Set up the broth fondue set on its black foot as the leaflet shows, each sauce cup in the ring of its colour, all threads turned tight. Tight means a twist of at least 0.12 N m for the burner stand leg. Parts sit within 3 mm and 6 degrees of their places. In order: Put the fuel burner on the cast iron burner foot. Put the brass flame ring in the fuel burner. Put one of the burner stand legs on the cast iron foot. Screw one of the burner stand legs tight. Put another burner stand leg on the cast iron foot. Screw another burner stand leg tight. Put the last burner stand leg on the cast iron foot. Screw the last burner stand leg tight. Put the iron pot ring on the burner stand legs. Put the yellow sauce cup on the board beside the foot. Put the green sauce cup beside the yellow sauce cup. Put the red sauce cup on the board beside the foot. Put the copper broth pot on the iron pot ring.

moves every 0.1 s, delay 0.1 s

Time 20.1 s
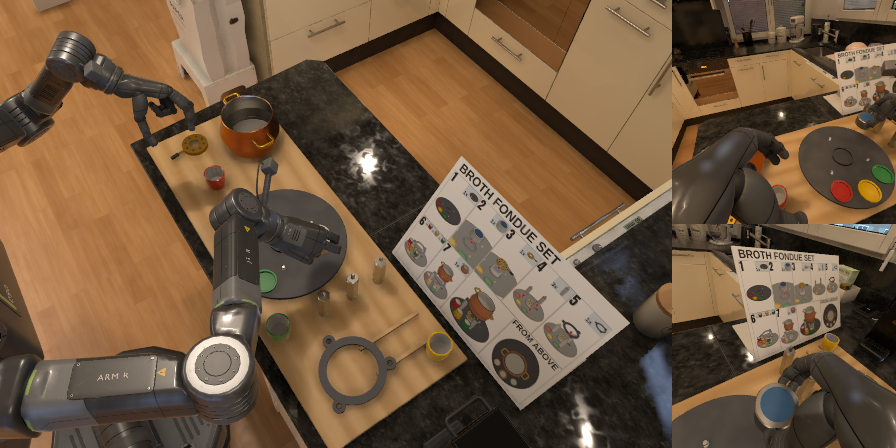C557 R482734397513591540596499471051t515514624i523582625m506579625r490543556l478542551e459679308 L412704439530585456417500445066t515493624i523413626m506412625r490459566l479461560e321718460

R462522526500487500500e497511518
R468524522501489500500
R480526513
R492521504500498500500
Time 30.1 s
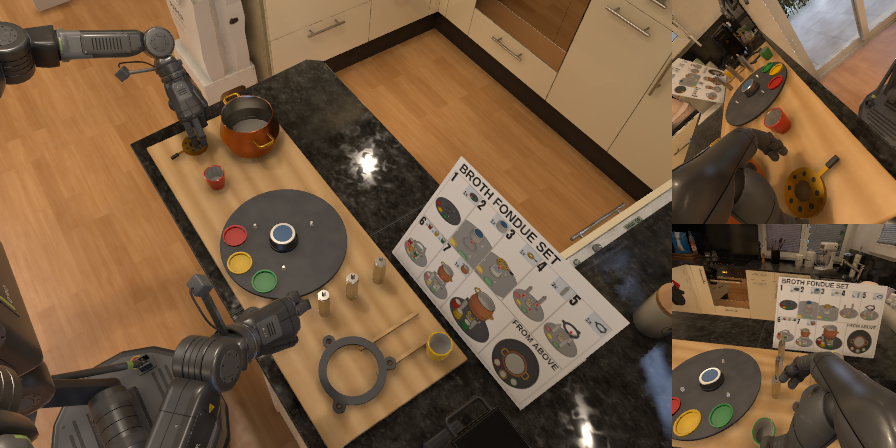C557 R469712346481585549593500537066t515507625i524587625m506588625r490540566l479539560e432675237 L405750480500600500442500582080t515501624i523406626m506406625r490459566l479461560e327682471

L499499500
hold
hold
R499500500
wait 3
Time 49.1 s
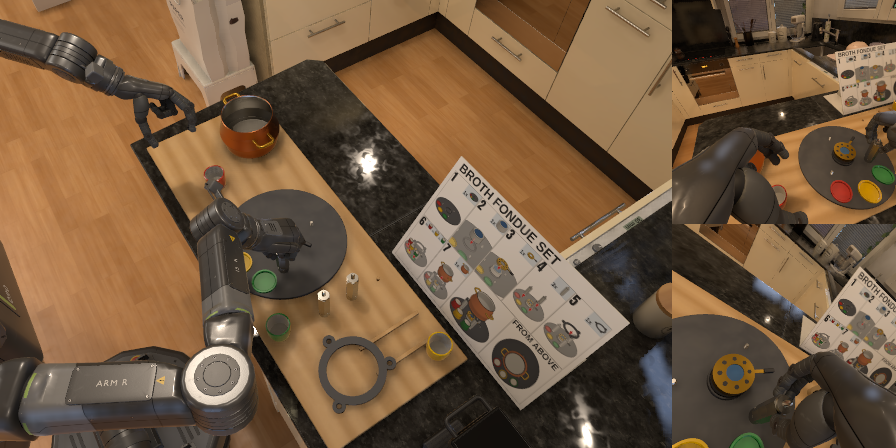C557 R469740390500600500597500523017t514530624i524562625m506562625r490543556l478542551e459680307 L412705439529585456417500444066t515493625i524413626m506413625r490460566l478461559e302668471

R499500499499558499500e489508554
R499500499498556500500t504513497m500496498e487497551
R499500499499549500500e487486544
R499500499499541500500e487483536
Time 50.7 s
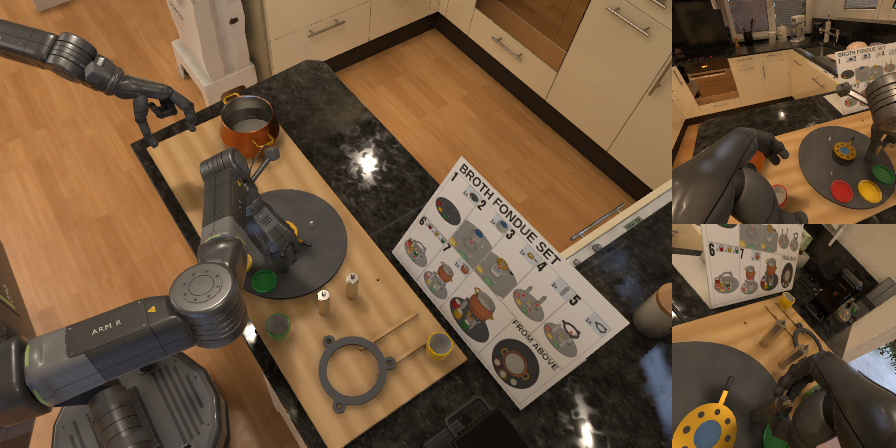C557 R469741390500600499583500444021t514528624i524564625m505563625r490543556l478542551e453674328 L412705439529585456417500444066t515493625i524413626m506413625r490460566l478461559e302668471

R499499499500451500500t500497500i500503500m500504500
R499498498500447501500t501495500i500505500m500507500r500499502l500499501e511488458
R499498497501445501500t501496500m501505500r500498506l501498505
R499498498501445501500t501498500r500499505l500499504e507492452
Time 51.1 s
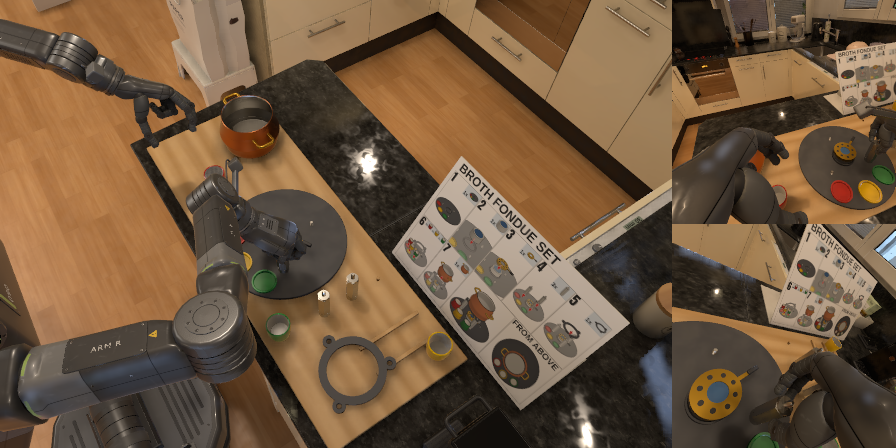C557 R469740390500600499599500514031t514523624i524569625m506570625r490542558l478540553e458670312 L412705439529585456417500444066t515493625i524413626m506413625r490460566l478461559e302668471

R499499498501444500500r500499503l500499503
R500498499501447500500r500498504l501498503
R500499499501453500500l501499503e500495471
R500499499500457501500
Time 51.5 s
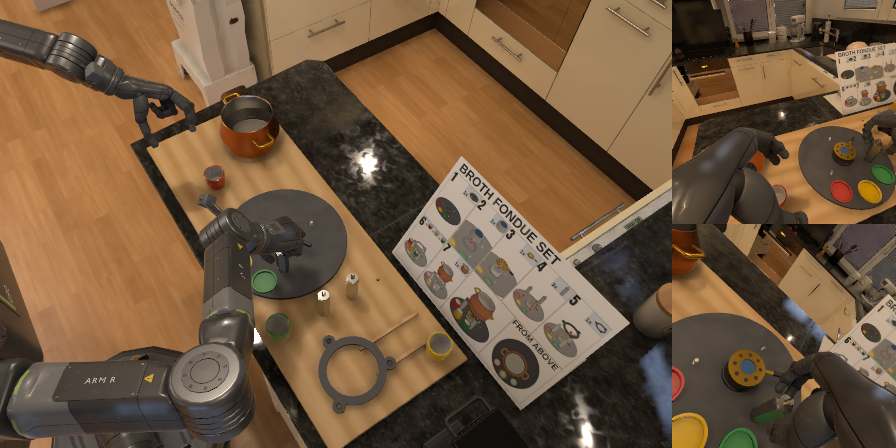C557 R468741390500600499564500577032t515523624i524570625m506570625r490539564l479538557e459668296 L412705439529585456417500444066t515493625i524413626m506413625r490460566l478461559e302668471

R501498499500462501500r500500502e498490488
R501499499501466500500l500500501
R500498500501468500500r500501501l500500501
R500497500501467500500r500501501
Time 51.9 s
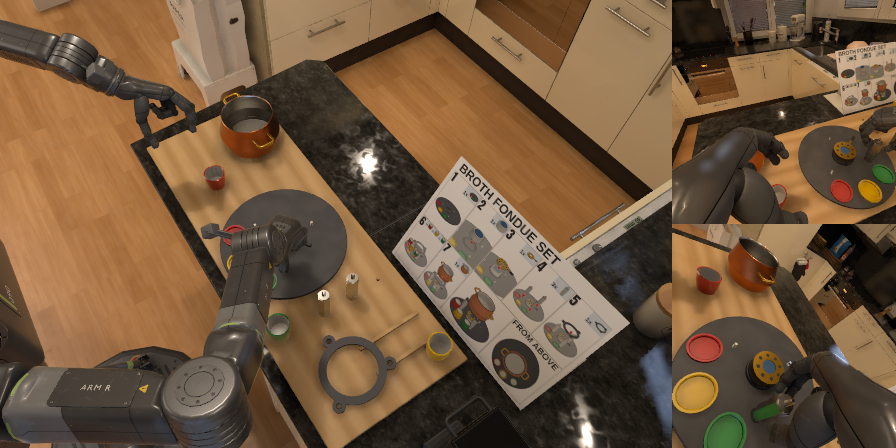C557 R468740390500600499519501598032t515523624i524570625m506570625r490540565l478539559e459667292 L412705439529585456417500444066t515493625i524413626m506413625r490460566l478461559e302668471

R500500499500465500500e502535499 Le501500500
R500500499500464500500e501546503
R500500498500460500500e500544515
R499499499500452500500
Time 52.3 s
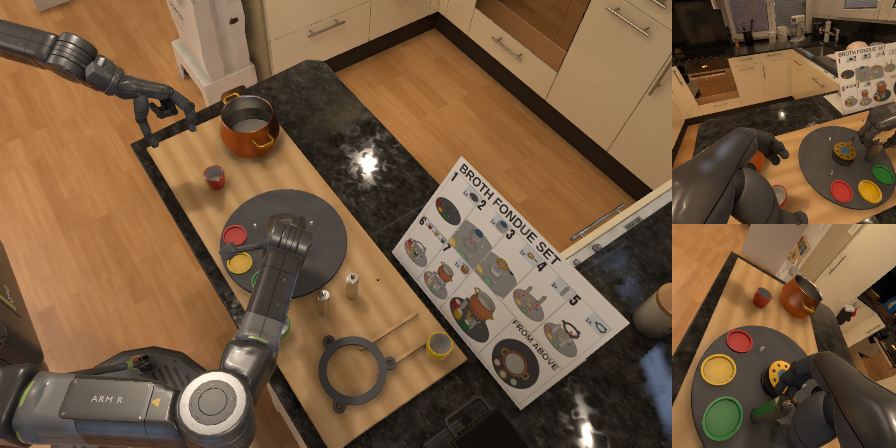C557 R469740390500600499468501595032t515523624i524570625m506570625r490540566l478539559e459683295 L413705439530585456417500444066t515493625i524413626m506413625r490460566l478461559e302668471

R498499499501446500500
R498498500501444500500
R499499500500447500500t500505500i500495500m500496500
R499499500500454500500t500510500
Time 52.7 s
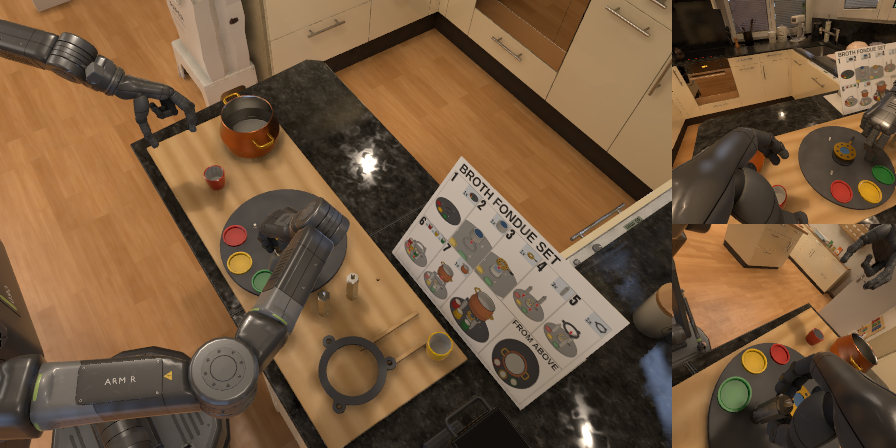C557 R468740390499600500412499547030t515524624i524569625m506569625r490540566l478539559e457688314 L412705439529585456417500444066t515493625i524413626m506413625r490460566l478461559e302668471

R499498499500465499500t500504500i500495500e489493543
R500498498500476499500i500495500m500496500
R500498498499488499500t500498500i500496500m500496501
R500499498499500499500m500496501
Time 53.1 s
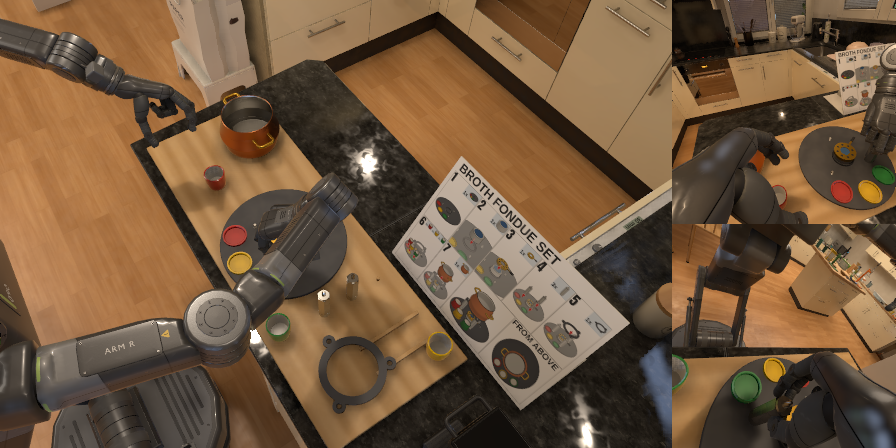C557 R468740390499600500401499513021t515527624i524563626m506564625r490540566l478539559e453686327 L412705439529585456417500444066t515493625i524413626m506413625r490460566l478461559e302668471

R500499499500513499500t500504499m500501499
R500500498500526499500t500509498i499497499m500499498r500500498l501501499
R500500498500537499500t500508499m500500499r500500497l501501497e512502457
R500499498500547500500i499496499m500498500
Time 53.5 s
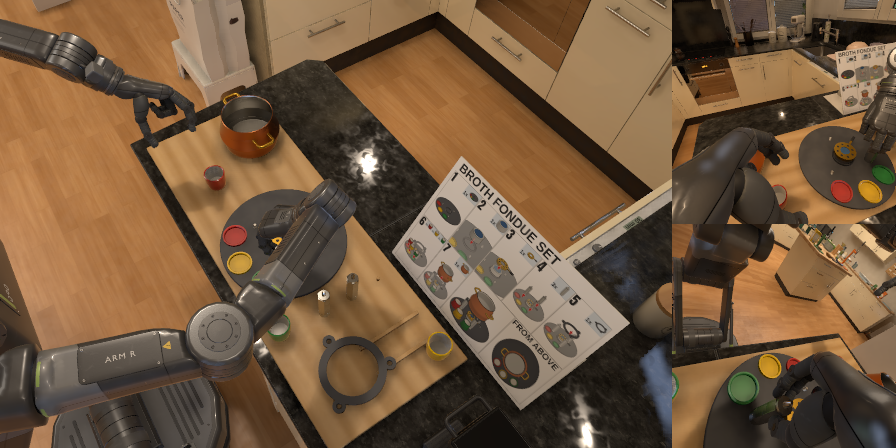C557 R468740390500600500410501543019t514529624i524562625m506564624r490540565l479540558e457687316 L412705439529585456417500444066t515493625i524413626m506413625r490460566l478461559e302668471

R500499499500553500500t502507499i499495499m500497500r500500497l500500498
R500499499501554500500t502508498i499494498m500496499r500500497l500500498e505494450
R500499499501551500500t502510497i499493498m500495498l500500498e502484456
R500499499501545500500t502512497i499493498m500495498r500500497l501501498
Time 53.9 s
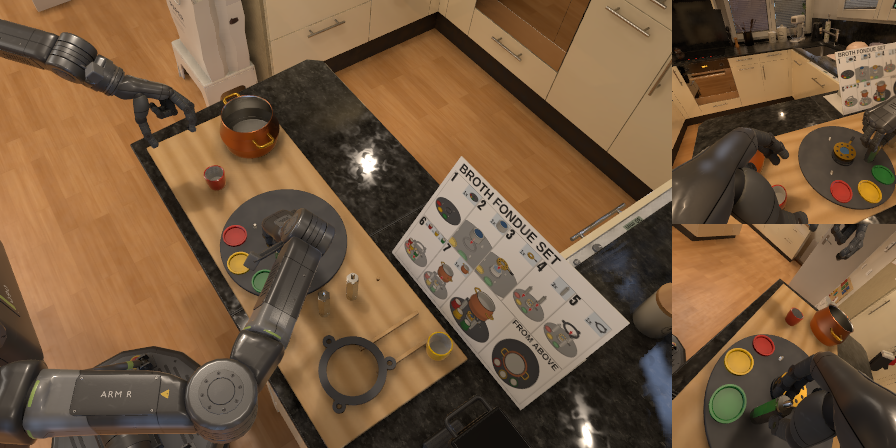C557 R468740390500600499462501592018t515530624i524562625m506563625r490540561l479540555e459684296 L412705439529585456417500444066t515493625i524413626m506413625r490460566l478461559e302668471

R500499499501540500500t502513496i498492497m499494497l501501498e500480479
R500499499501537500500t502511497i498493498m499495498r500501497l500501498
R500499499500536500500t502509497i498494498l500500498e501478496
R500499499500535500500t501508498i499494498m500496499r500501498l500501498
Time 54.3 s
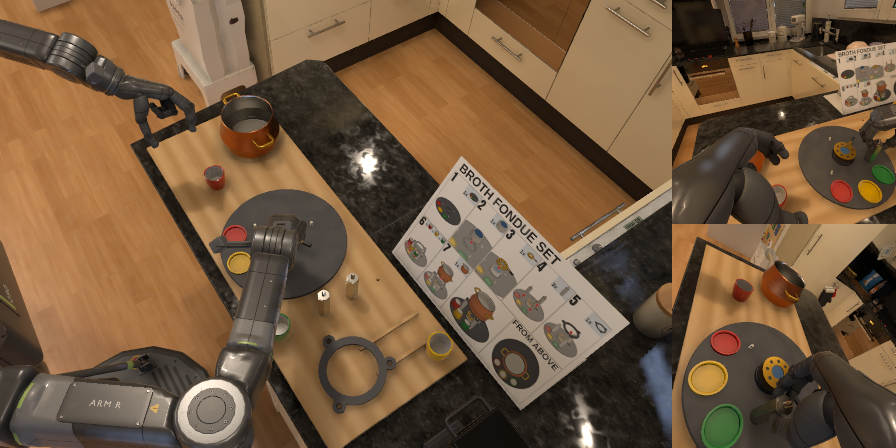C557 R468740390500600500514500599017t515530624i524562625m506563625r490541558l479541552e459676290 L412705439529585456417500444066t515493625i524413626m506413625r490460566l478461559e302668471

R500499499500536500500r500501498
R500499498500540500500l500501499
R500499499500544500500m500496498r499501499e501499519
R500499499500547500500
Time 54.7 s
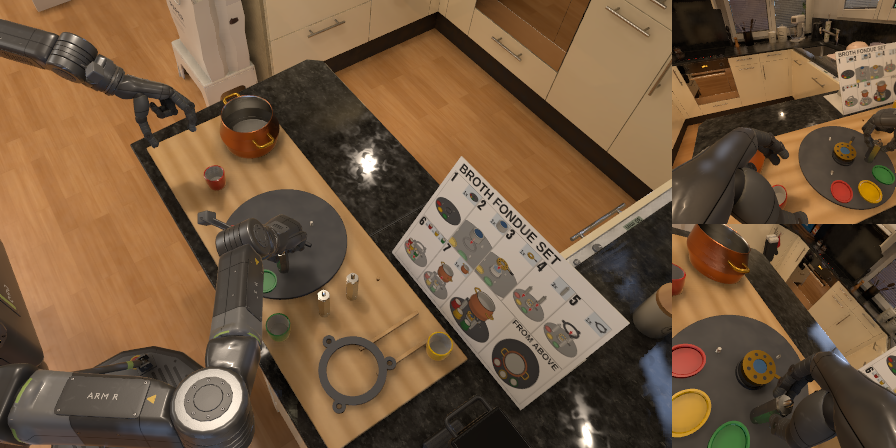C557 R468741390500600500564500577018t515530624i524562625m506563625r490542556l478542551e459674294 L412705439529585456417500444066t515493625i524413626m506413625r490460566l478461559e302668471

R500499499500551500500t502510497i499493498m500495498r500501499
R500499499500555500500t501508498i499494498m500496498e497502544
R500499498500556500500
R500499498500556499500t501509497m500495498
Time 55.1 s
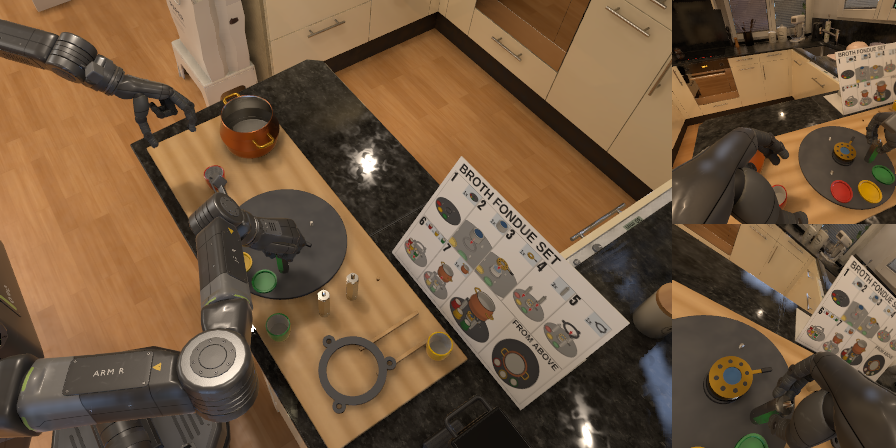C557 R469741391499600500599501513018t515529624i524561625m506563624r490543556l478542551e458675310 L412705439530585456417500444066t515493625i524413626m506413625r490460566l478461559e302668471

R499499498499556499500t501508498m500496499e489510548
R499499498499556500500t502509498e486500548
R499499498500555500500e484491546
R499499498500551500500e484493539
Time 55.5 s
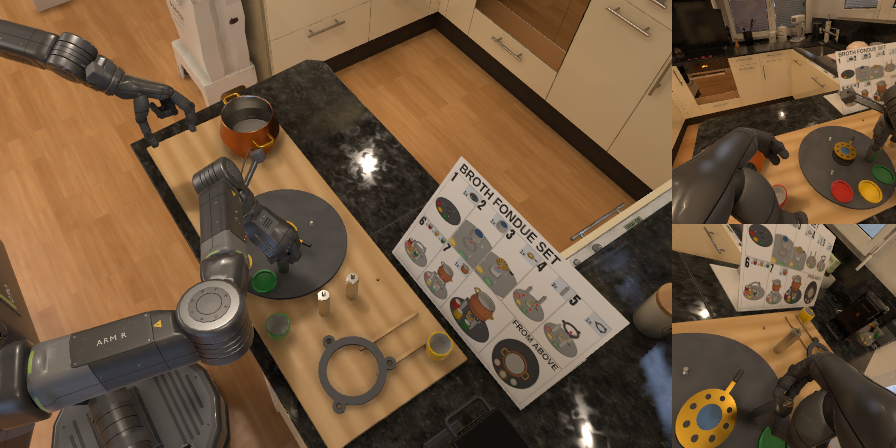C557 R469741390500600500579500439018t515529624i524561625m506563625r490543556l478542551e453676329 L412705439529585456417500444066t515493625i524413626m506413625r490460566l478461559e302668471

R499499498500544500500t501511497i498494498m500495498e486498531
R499499498500532500500t501512497i498493498e489498523
R499499498500521500500t501510497e491495515
R499499498500511500500t501509498i499494499m499496499
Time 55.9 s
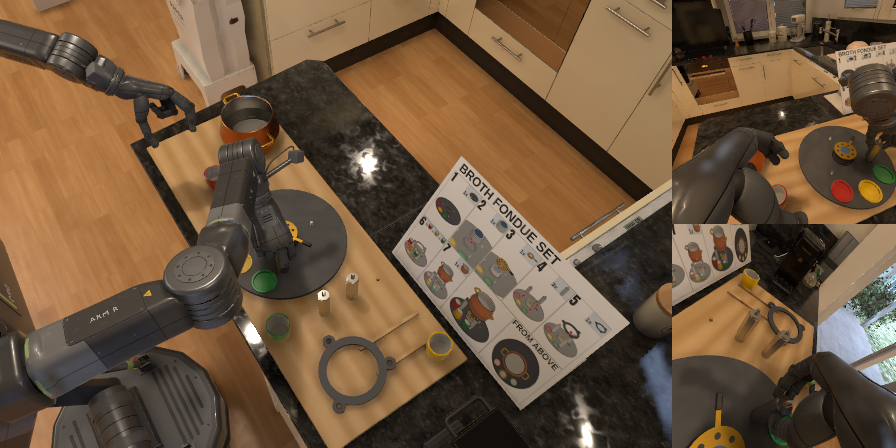C557 R468741390500600500541500409018t516530624i524562625m507563625r490543556l478542551e448674338 L413705439530585456417500444066t515493625i524413626m506413625r490460566l478461559e302668471

R499499498500504500500t501510497i499493498m499495498
Rt501512497
Rt501513497i498492498
Rm500495498
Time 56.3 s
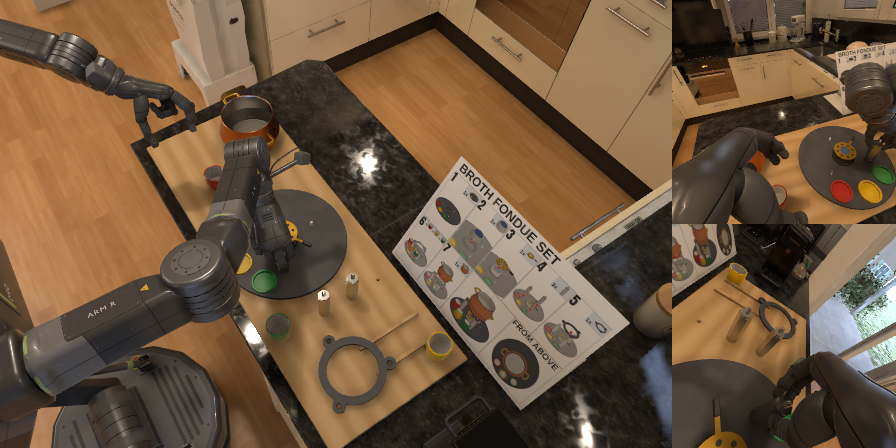C557 R468741390500600500537500407017t516530624i524562625m506562625r490543556l478542551e448674339 L412705439529585456417500444066t515493625i524413626m506413625r490460566l478461559e302668471

Rt500509498i499495499m500496499
R499499499500494500500t500502499i500498499m500499499
R499499499500487500500t500499500i500500499m500501500
R500499498501476500500t500498500i500501500m500501500
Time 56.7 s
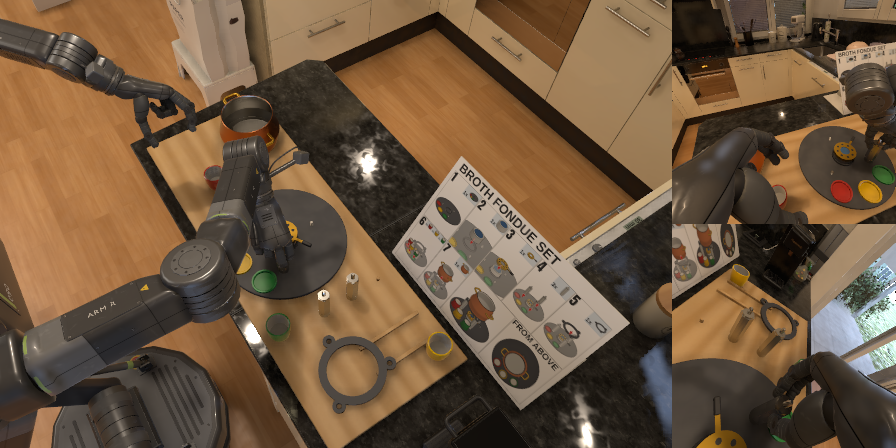C557 R468741390500600499544499410019t517529624i524563626m506563625r490543556l478542551e448673338 L412705439529585456417500444066t515493625i524413626m506413625r490460566l478461559e302668471

R500499498501466500500t499498500i500501500m500502500e509486481
R500499498500456500500t499497500i500502500m500503500
R500499498500448500500t499495500i500507500m500505500r500499502l500499501
R500499498500445500500t499496500r500499504l500498504e513484461
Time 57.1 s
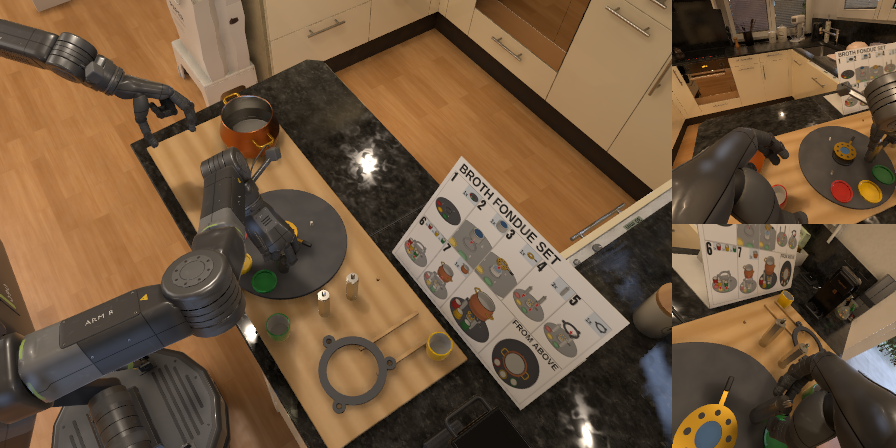C557 R468741390500600500587500450026t516525624i524566626m506566625r490542556l478542551e453668328 L412705439530585456417500444066t515493625i524413626m506413625r490460566l478461559e302668471

R500499498500445500500t499498500m500504501r500498507l501497504
R499499499500444500500r500499506l501499505e510488456
R499499499500444501500
R500498499501444501500r500500502l500500503e506496453
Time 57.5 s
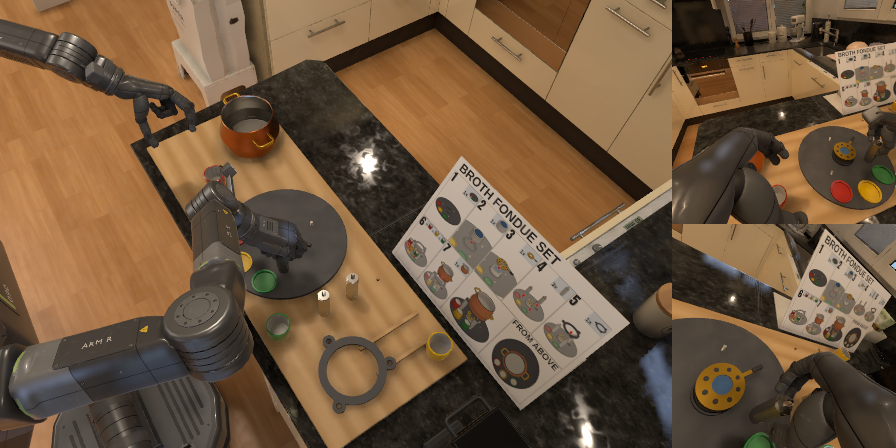C557 R468741390500600499596500527032t515523624i524570626m506570626r490541563l479540557e457663311 L412705439529585456417500444066t515493625i524413626m506413625r490460566l478461559e302668471

R500499499501446500500r500500502
R500499498501451500500r500500502l500500502e501497467
R500499498501457501500e499492478
R501498499501461501500r500500501
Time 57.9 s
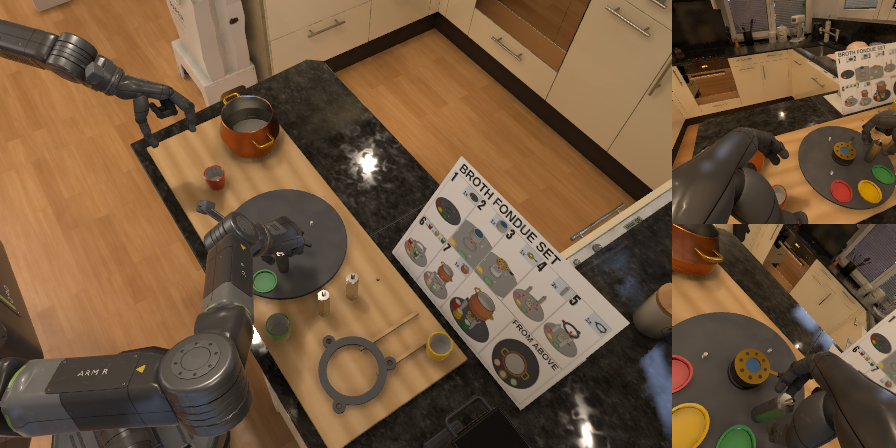C557 R468741390500600499556501583032t515523624i524570626m506570626r490541565l479539559e458661297 L412705439529585456417500444066t515493625i524413626m506413625r490460566l478461559e302668471

R501498500501466500500
R502498500501470499500
R501499500500472500500e503521492
R500499499500470500500e505539492
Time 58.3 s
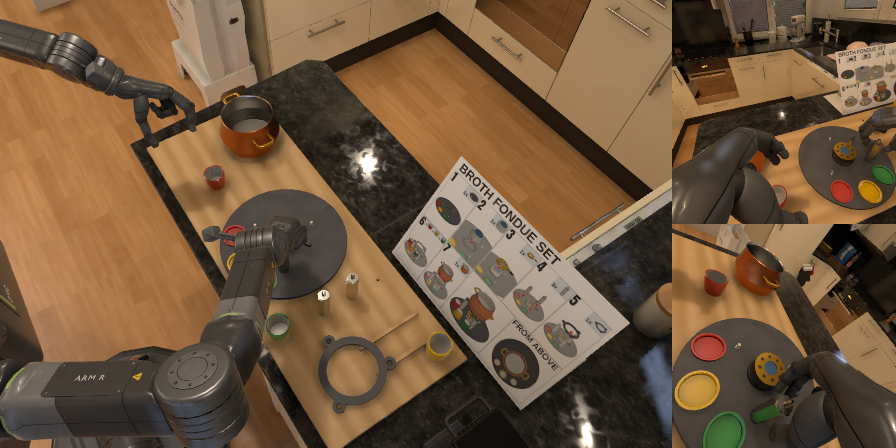C557 R468740391500600499515500599032t515523624i524570626m506570626r490540566l479540559e458664294 L412705439529585456417500444066t515493625i524413626m506413625r490460566l478461559e302668471

R499500498500466500500e503549494
R500499498501463500500e501548502
R499500498500459500500
R499498499501453500500
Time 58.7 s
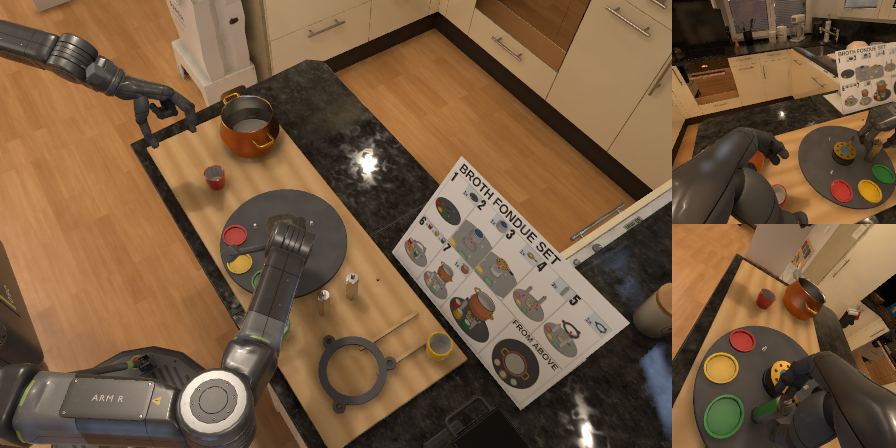C557 R469741390500600499465501594032t515523624i524571626m506570626r490540566l479540559e459681295 L413705439529585456417500444066t515493625i524413626m506413625r490460566l478461559e302668471

R499499501501448500500
R499500500500445500500
R499499500500447499500t500505500i499494500m500495500
R499498499500453499500m500494500
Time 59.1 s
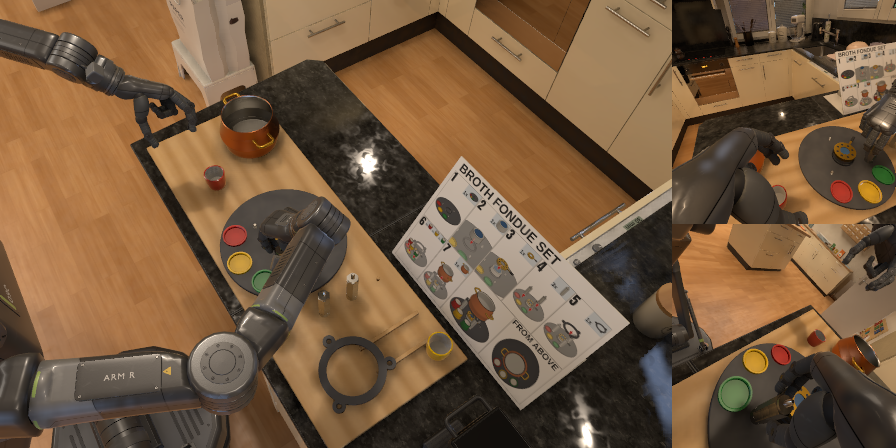C557 R468741390499600500411499545031t515524624i524569626m506569626r490540566l479540559e457686315 L413705439529585456417500444066t515493625i524413626m506413625r490460566l478461559e302668471

R499498499500463499500t500505500i500493500
R500498498499475499500t500504500i500495500m500494500
R500499498499487499500t500502499i500498499m500499499
R500499498499499499500t500507498i499497498m500497498r500500499l500500499
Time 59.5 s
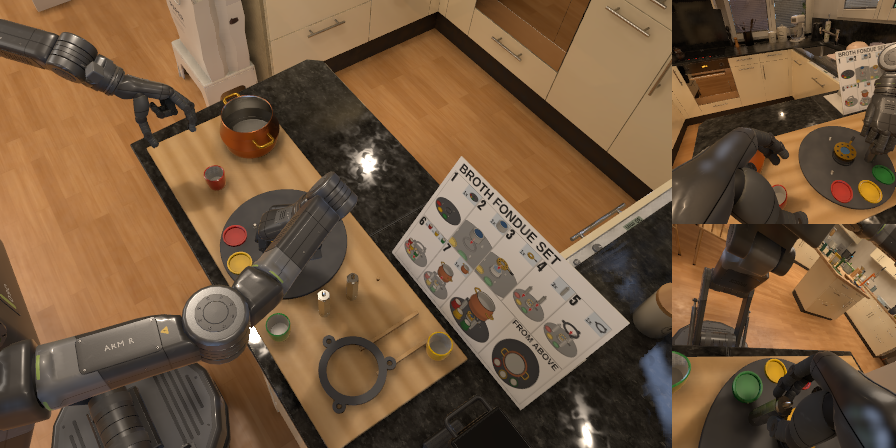C557 R468741390499600500400499509020t516527625i524563626m506563626r490540566l479540559e453686328 L412705439529585456417500444066t515493625i524413626m506413625r490460566l478461559e302668471

R500499499500511499500t500512497i499495498m500496498r500500497l500500497e505497487
R500499499500524499500t500514496i499494498m500495498l501500497
R500498498500536499500m500495498r500500497
R500499498500547499500t501513496i499494498m500494498r500500497l501501498
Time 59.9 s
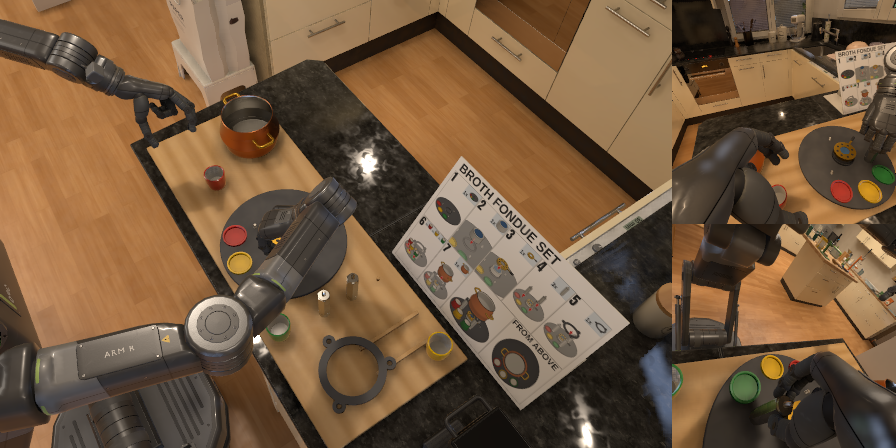C557 R468741390500600500407500538018t515530624i523562625m506562625r490540563l479540556e456686318 L412705439529585456417500444066t515493625i524413626m506413625r490460566l478461559e302668471

R500499499500553500500l500500498e509497442
R500499499501554500500r500500497l500500498
R500498499501552500500i499494499r500500497l500500498e503485456
R500498499501547500500
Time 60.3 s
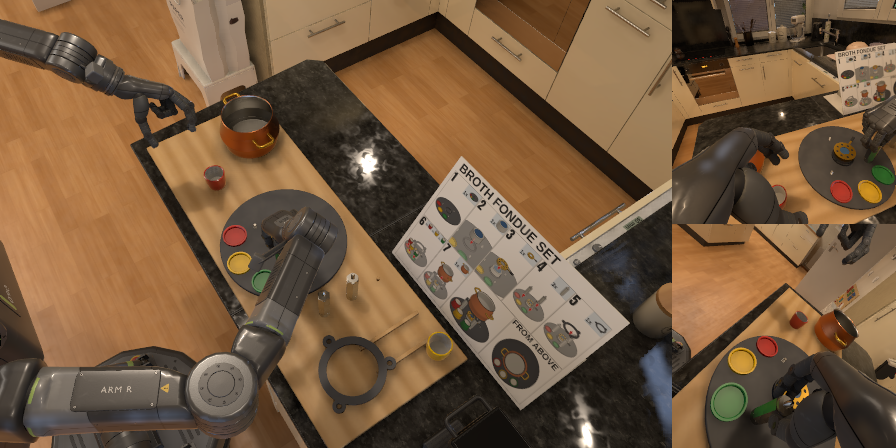C557 R468741390500600499457501590017t515530624i524562625m506562625r491540559l479540554e459683297 L412705439529585456417500444066t515493625i524413626m506413625r490460566l478461559e302668471

R500499499500541500500r499501498l500501498e500477479
R500499499500538500500
R500499498500537500500
R499499498500536500500m500493497r500501499l500501499e500492497
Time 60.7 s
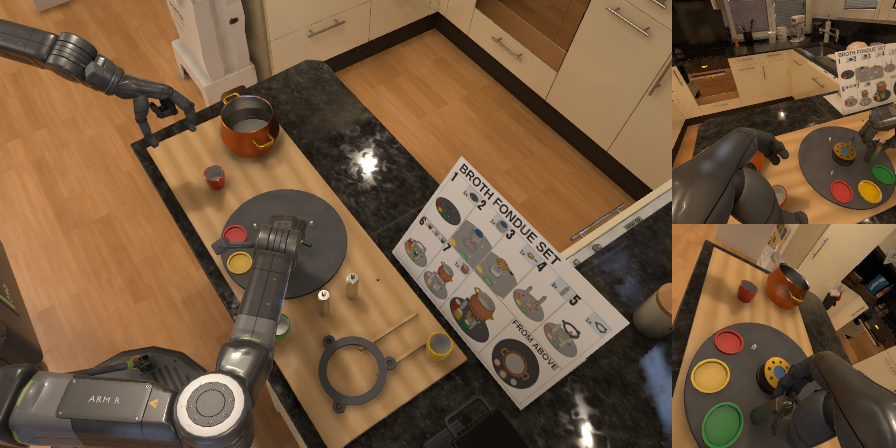C557 R468741390500600500511500599017t516530624i524562625m506562625r490541557l478541552e459674291 L412705439529585456417500444066t515493625i524413626m506413625r490460566l478461559e302668471

R499499498500536500500
R500499498500539500500
R500499499500542500500t501512497r500501499
R500499499499546500500
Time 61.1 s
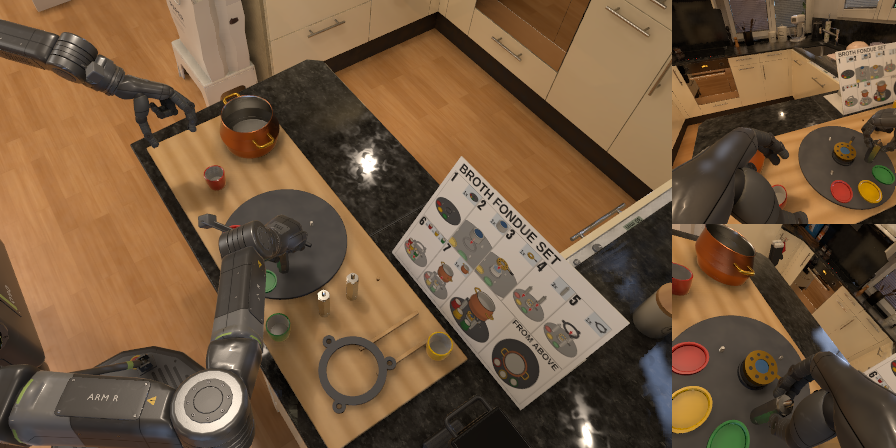C557 R468741390500600500560500580017t516530624i524562625m506563625r490542557l478542551e459675293 L412705439529585456417500444066t515493625i524413626m506413625r490460566l478461559e302669471

R500499499499551500500
R500499499500555500500
R500499498500557499500e496503547
R500499498500556500500
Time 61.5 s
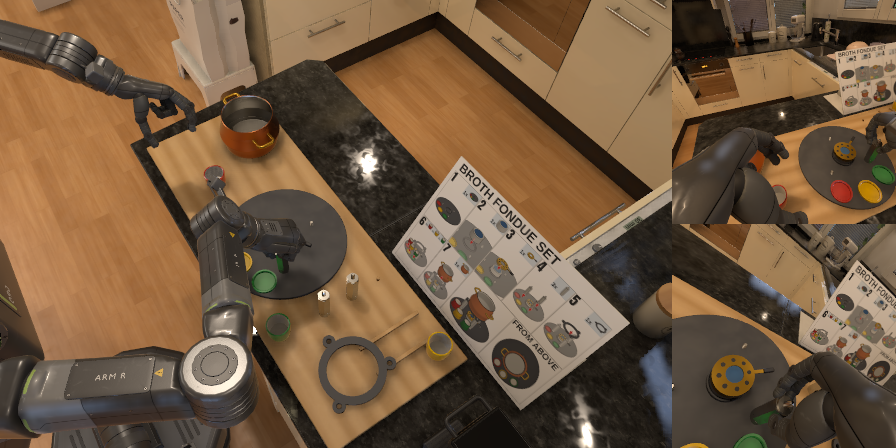C557 R468741390500600501598500518017t516530624i524562625m506562625r490542556l478542551e459677308 L412705439529585456417500444066t515493625i524413626m506413625r490460566l478461559e302669471

R499499498499556500500
R499499498499556500500e487504547
R499499498499556500500e484488548 Le501500500
R499499498499552500500e483487543
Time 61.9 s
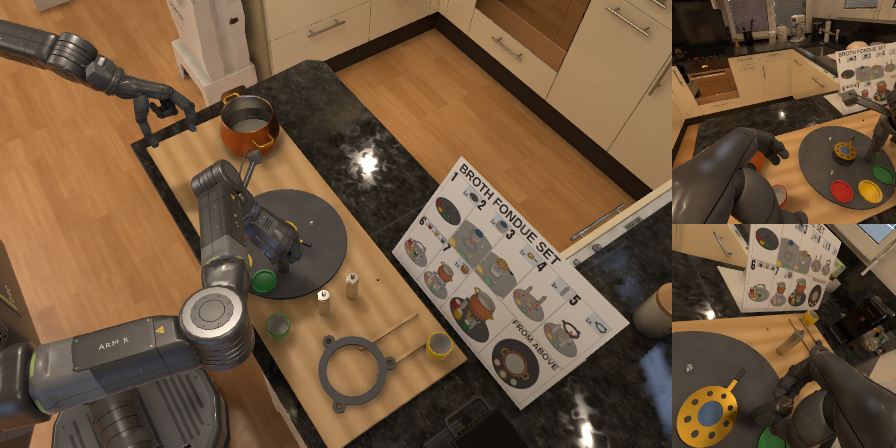C557 R469741390500600500582500442017t516530624i524562625m506562625r490542556l478542551e454677328 L413705439529585456417500444066t515493625i524413626m506413625r490460566l478461559e302669471

R499499498500545500500e485494534
R499499498500535500500
R499499498500523500500e492500515
R499499498500513500500
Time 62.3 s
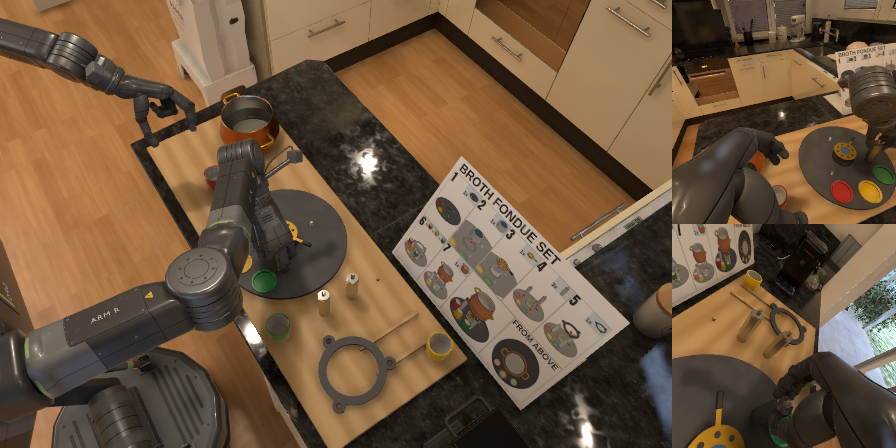C557 R469741390500600500543500410017t516530624i524562625m506562625r490542556l478542551e449676338 L413705439529585456417500444066t515493625i524413626m506413625r490460566l478461559e302668471

R499498498500506500500e497496505
hold
hold
hold
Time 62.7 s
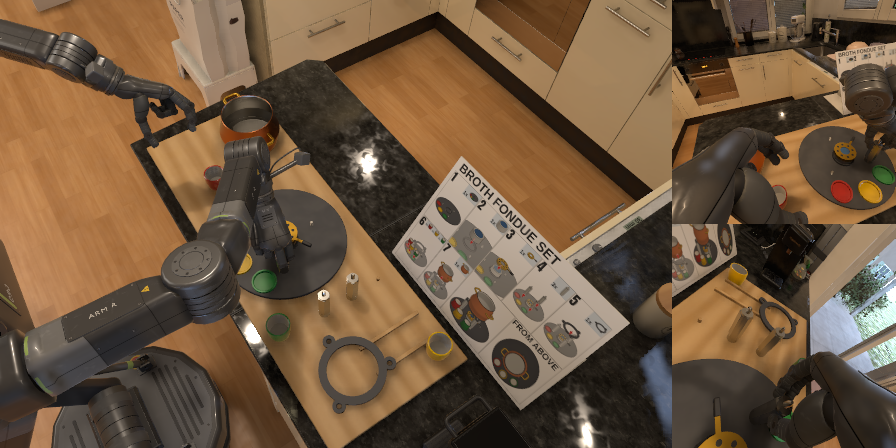C557 R469741390500600499537499407017t516530624i524562625m506562625r490542556l478542551e448675339 L412705439529585456417500444066t515493625i524413626m506413625r490460566l478461559e302668471

R499499499501494500500t501510498i499495499m499494498
R499499499501488500500t500504499i500498499m500498499
R499499498500478500500t500499500i500501500m500501500
R500499498500468500500t499498500
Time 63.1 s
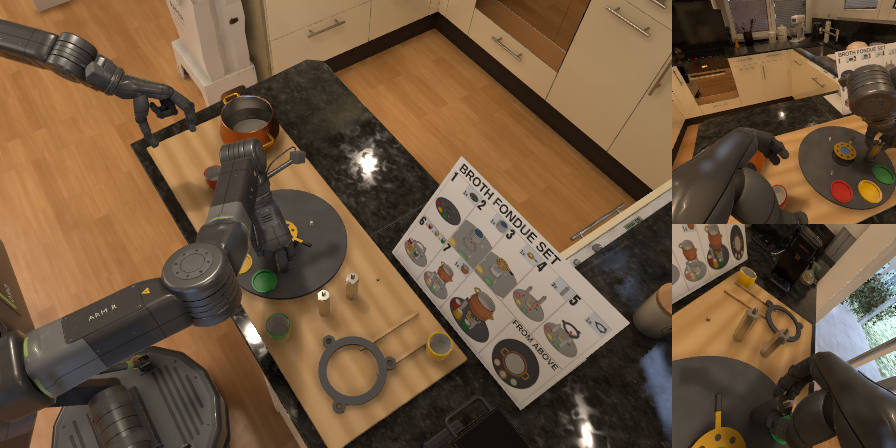C557 R468741390500600500552500414019t518529624i524563625m506563625r490542556l478542551e449674337 L412705439529585456417500444066t515493625i524413626m506413625r490460566l478461559e302668471

R500499499500456500500t499498500i500501500m500502500e511485475
R500499499500449500500t499498500i500502500m500503500
R500498498501445500500t499495500i500506500m500506500r500500501l500500501e513483462
R500499498501445500500t499496500i500506500m500506500r500500503l501498503
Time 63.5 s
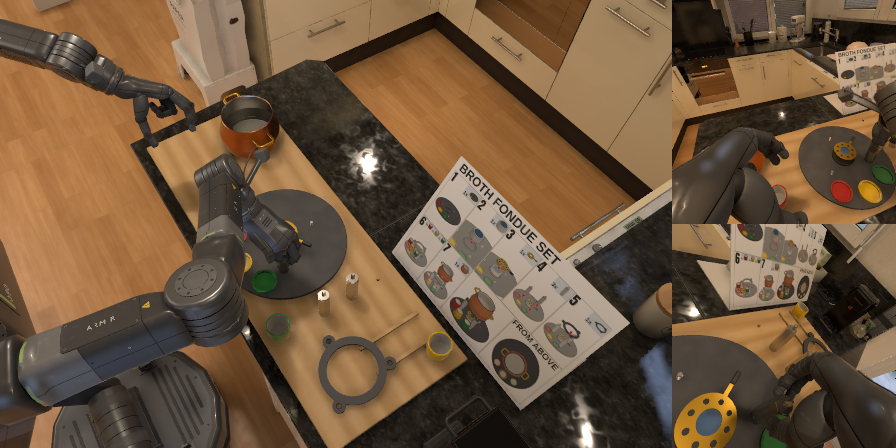C557 R468741390500600500594500466025t517526624i524566626m506566625r490542556l478542551e454667324 L412705439529585456417500444066t515493625i524413626m506413625r490460566l478461559e302668471

R500499498500445500500r500499503l501497504e510489457
R499499499500445500500t499499500r500498507l501497504
R499499499500445500500t499500500l500499505e506495454
R500499498500445501500r500500504l500500503
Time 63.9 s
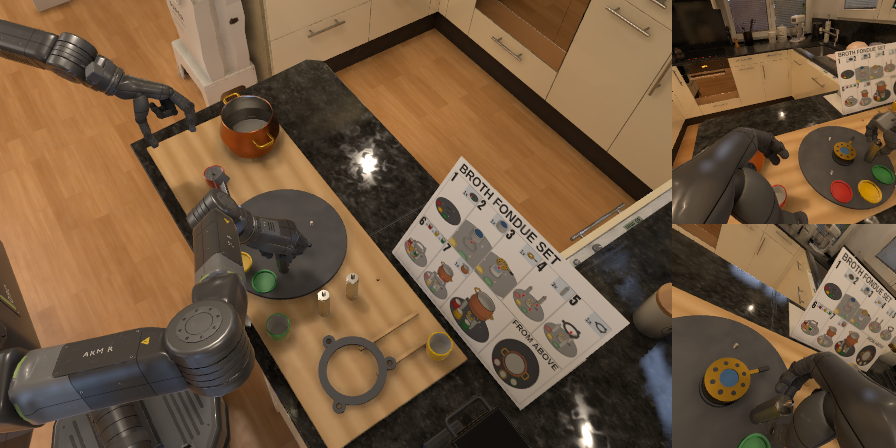C557 R468741390500600499590500543033t516523624i524570626m506571625r490540563l479538556e458664306 L412705439529585456417500444066t515493625i524413626m506413625r490460566l478461559e302668471

R500499498501450501500r500500502l500501503e501497466
R501499498501456501500r500500502e499491477
R501499499501461500500
R501498500501465500500
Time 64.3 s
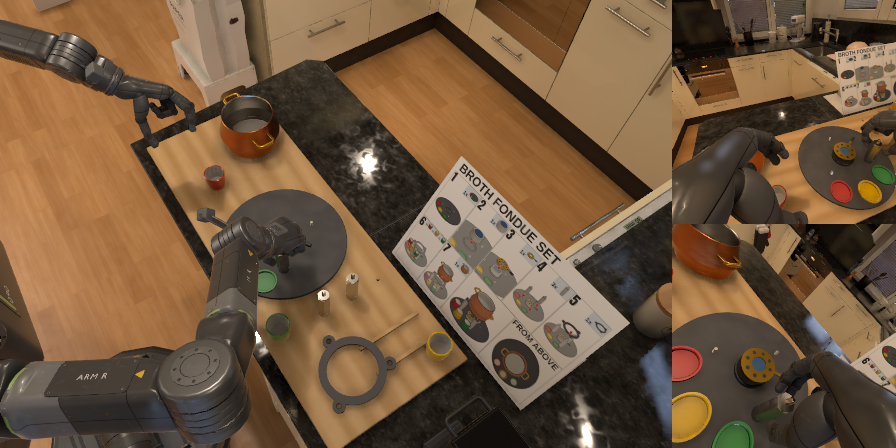C557 R468741390500600499546501589032t515523624i524570626m506571625r490540566l479539559e458661296 L412705439530585456417500444066t515493625i524413626m506413625r490460566l478461559e302668471

R501499500501469500500
R501498500500471500500e502516493
R500499499500469500500e504535492
R499499499500466500500e504546495 Le500498500
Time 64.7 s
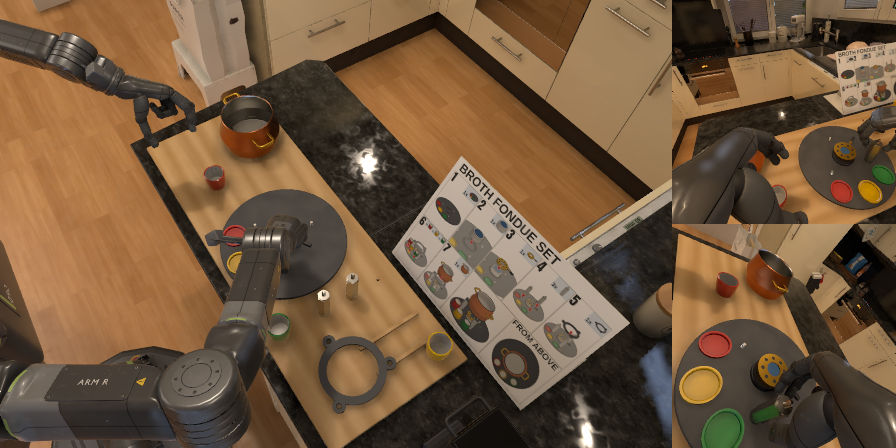C557 R468741391500600499505501600032t515523624i524570626m506571625r490541566l479539559e459668293 L412705439529585456417500444066t515493625i524413626m506413625r490460566l478461559e302669471

R500499498501464500500e502547503
R500499498501460500500e500542515
R499499499500453500500
R499499500500447500500
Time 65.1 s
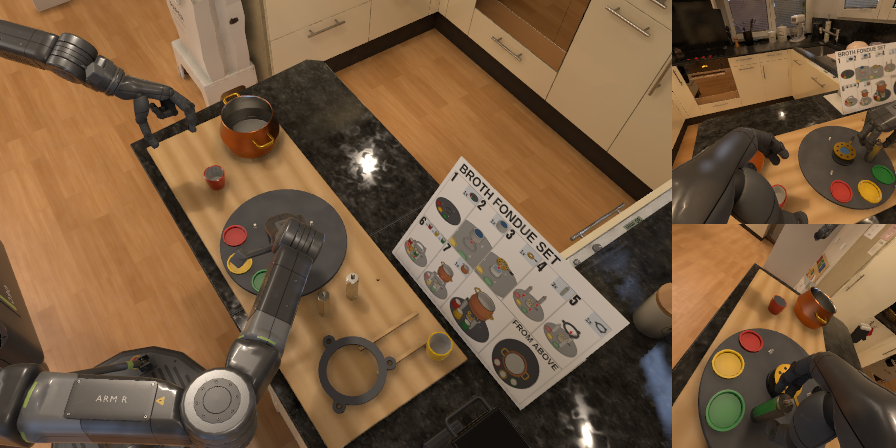C557 R469741390500600499451500587032t515523624i524570626m506571625r490541566l479539559e459684298 L413705439529585456417500444066t515493625i524413626m506413625r490460566l478461559e302668471

R499499500501444500500
R498499500501447500500t500505500i500494500m500496501
R498498499500454499500m500490501
R499498499499464499500t500505500i500494500m500495500
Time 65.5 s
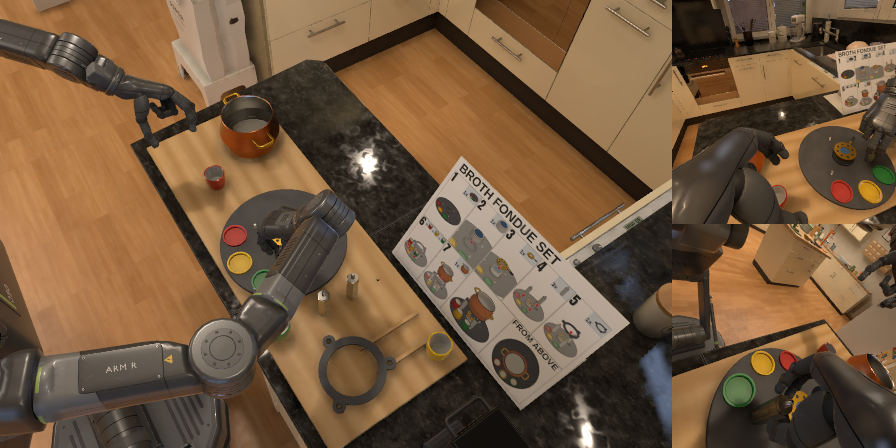C557 R468741391499600501405499532025t515526624i524566626m506567626r490541566l479539559e456687320 L413705439529585456417500444066t515493625i524413626m506413625r490460566l478461559e302668471

R500498498499476499500t500504500i500495500m500494500
R500499498500488499500t500502499i500498499m500498499
R500499498500501499500t500507498i499496499m500496499r500500498l500500499
R501499498500513499500t500512496i499495498m500495497r500500497l501500497e506497486
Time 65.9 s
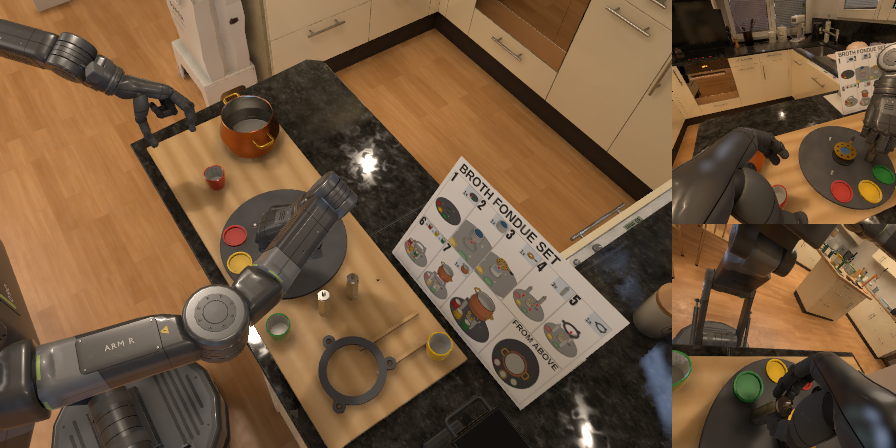C557 R468741390499600500401499512020t516528624i524563625m506562625r490541566l479539559e453687327 L412705439529585456417500444066t515493625i524413626m506413625r490460566l478461559e302668471

R501499498500525499500t500512497
R500499499500537499500t501512497i499494498m500494497r500500497l501501497
R500499499500547500500t501513497i499493498m499492497r500500497
R500499498500553500500l500500498e509498445
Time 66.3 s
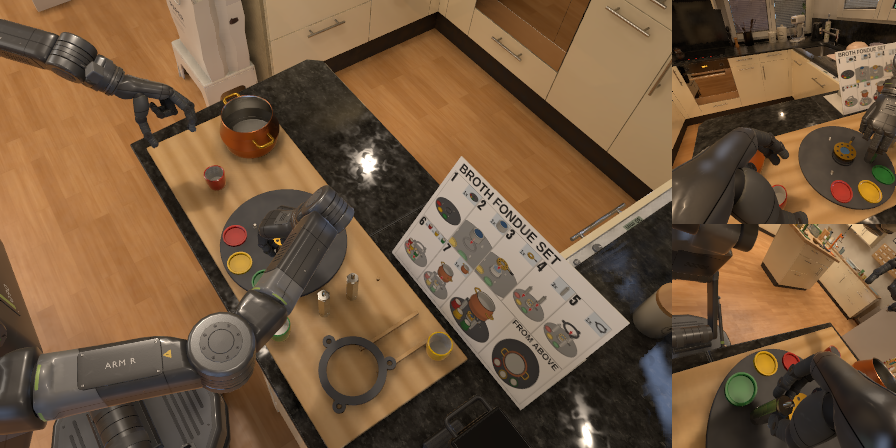C557 R468741390500600499417501556018t516530624i524562625m506562625r490541562l479540556e457687311 L412705439529585456417500444066t515493625i524413626m506413625r490460566l478461559e302668471

R500499498501554500500r500500497l500500498
R500498499501551500500l500500498e503485458
R500498499501546500500e501479468
R500499499501540500500r500501498l500501498
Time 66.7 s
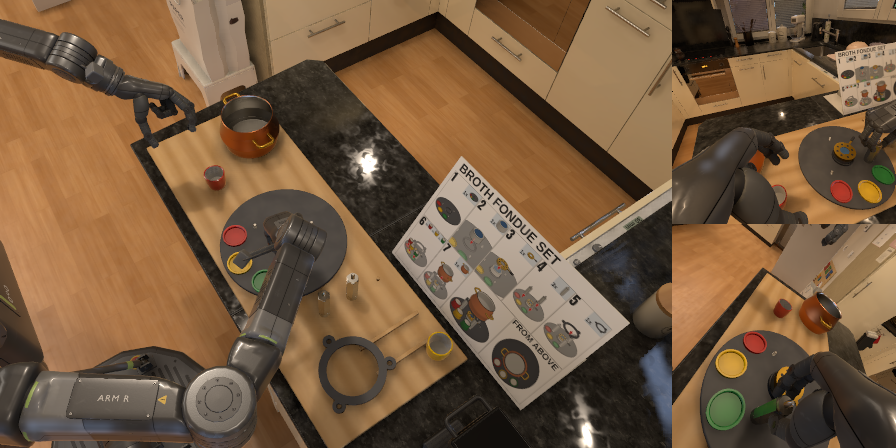C557 R468741390500600499474501597017t516530624i524562625m506563625r490540559l479540553e459682294 L412705439529585456417500444066t515493625i524413626m506413625r490460566l478461559e302668471

R500499499501538500500
R500499498500536500500
R499499498500535500500r499501498l500501499e499495497
R499499498500536500500
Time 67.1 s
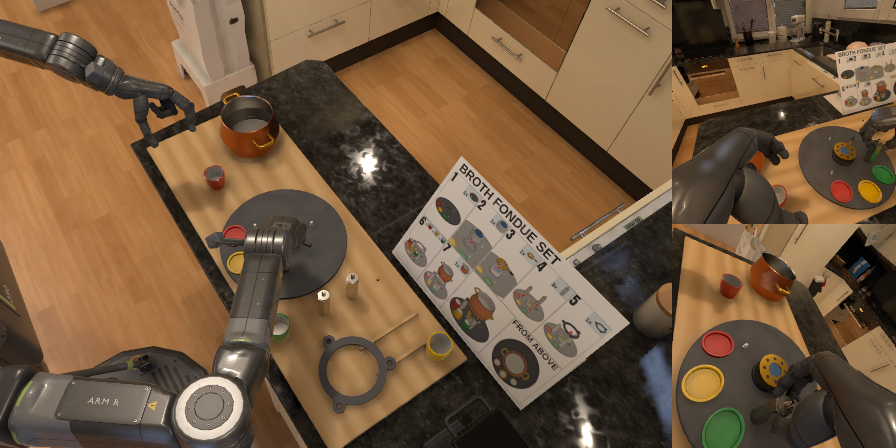C557 R468741390500600500524500597017t516530624i524562625m506563625r490541557l478541552e459676290 L412705439529585456417500444066t515493625i524413626m506413625r490460566l478461559e302668471

R500499499500540500500
R500499499500543500500
R500499499500548500500e501504528
R500499499500552500500
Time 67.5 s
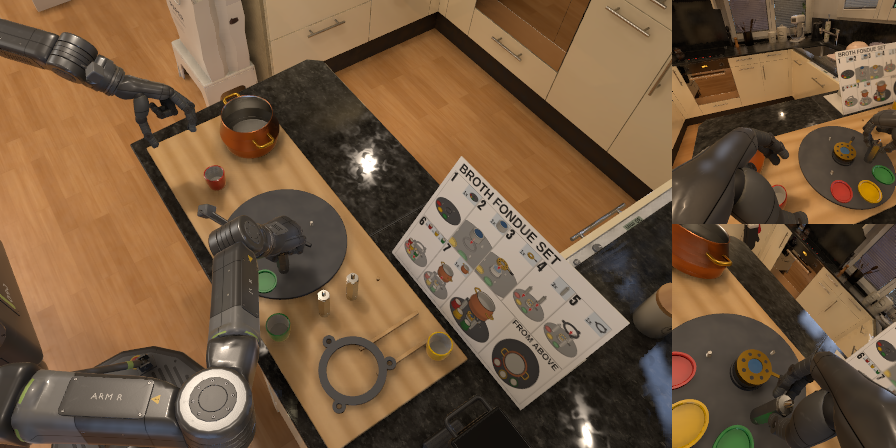C557 R468741390500600500574500567017t516530624i524562625m506563625r490542556l478542551e459678296 L412705439529585456417500444066t515493625i524413626m506413625r490460566l478461559e302668471

R500499499500555500500
R500499498500556500500e495506549
R500499498499555500500
R499499498499555500500e489506550
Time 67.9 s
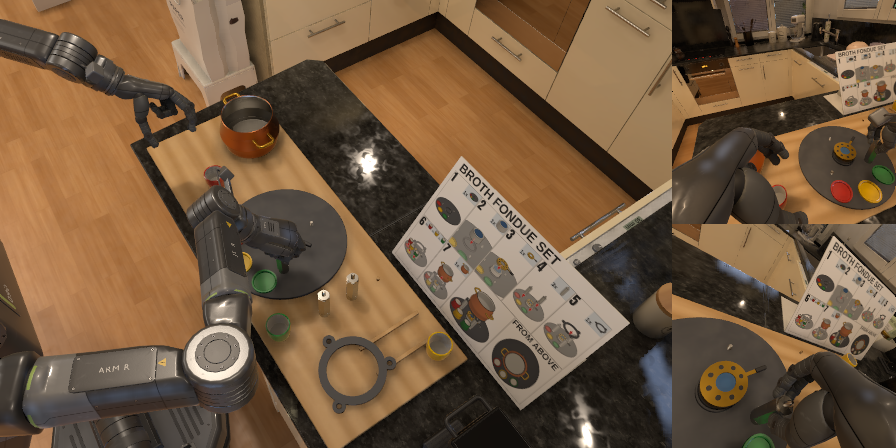C557 R469741391500600500600500495017t516530624i524561625m506562625r490542556l478542551e458680314 L412705439529585456417500444066t515493625i524413626m506413625r490460566l478461559e302668471

R499499498499555500500e487497546
R499499498500555500500e485487545
R499499498500550499500t499512496r500501500e484483541
R499499498500542499500e486489531
